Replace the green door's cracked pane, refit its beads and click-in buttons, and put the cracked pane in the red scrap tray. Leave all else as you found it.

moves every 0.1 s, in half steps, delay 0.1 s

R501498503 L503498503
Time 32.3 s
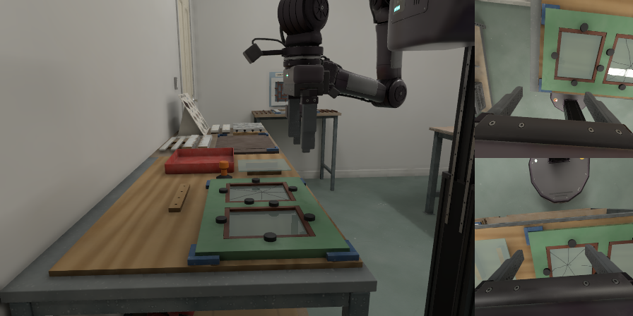C513 R546547477500600500502500400110e625510517 L528526393500600500498500600110e575429343

B501500504
B502501516
R502500501 L502498501 B503503532
B505505547
B507506558
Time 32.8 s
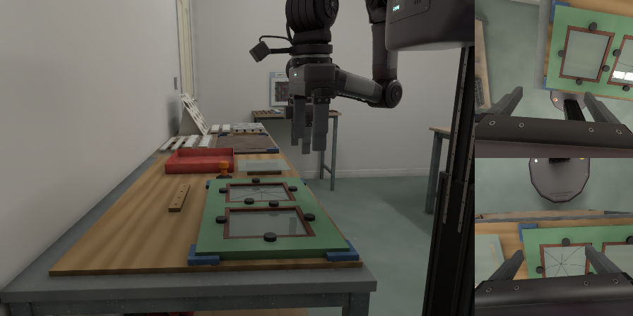C513 R544547472500600500507500400110e621510516 L531526388500600500493500600110e580429340

B508506565
B508506568
B507506568
B507506565
B506505557
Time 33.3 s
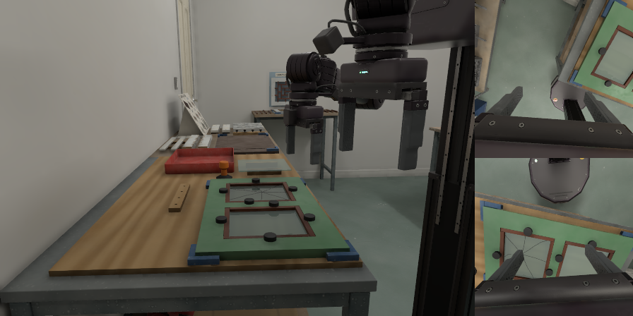C513 R540547442500600500533500406110e604510507 L550527357500600500467500594110e607429326

B505504546
B503503532
B502502516
hold
hold
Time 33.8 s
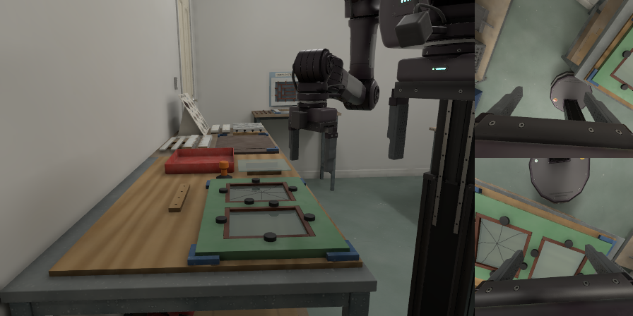C513 R541547428500600500545500411110e595510499 L562526345500600500455500589110e625429320

hold
hold
hold
hold
R498498499499498502500 L501498503
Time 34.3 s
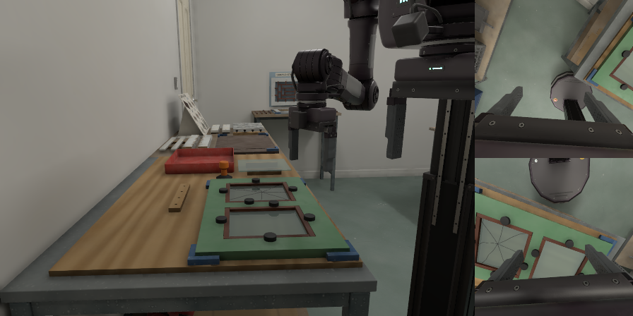C513 R541547428500600500545500411110e595510499 L561526345500600500455500589110e625429320

R490492494498496506500
R479486487495492513500
R469480476494488519500
R463472465492482525500
R458464454490478528500
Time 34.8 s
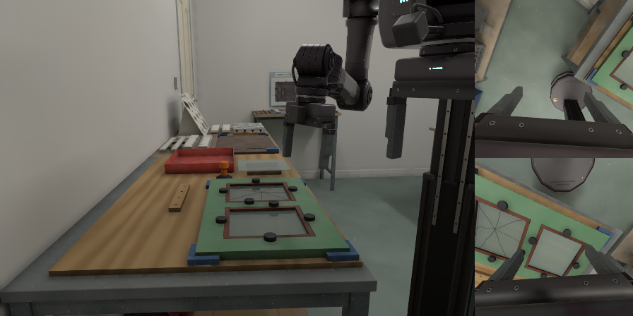C513 R536543423489599496551503414110e590510500 L561526345500600500455500589110e625429320

R456458449489474532500
R457452443487470536500
R459446437486466540500
R465444438487462540500
R473446439487458540500
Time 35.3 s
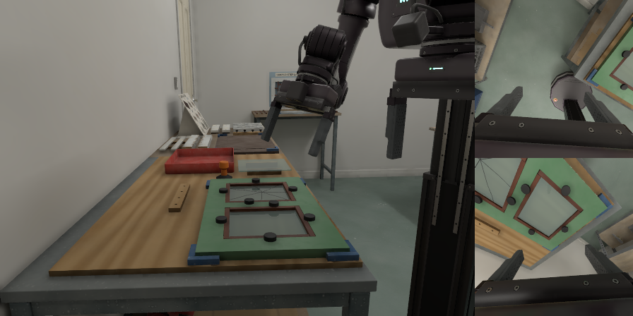C513 R524531407460589479571515431110e573508502 L561526345500600500455500589110e625429320

R483452443490456539500e415462512
R490460450494452534500e414454514
R496470464498450532500e417446517
R500486478502450527500e420438525
R500502500509452521500e426430527
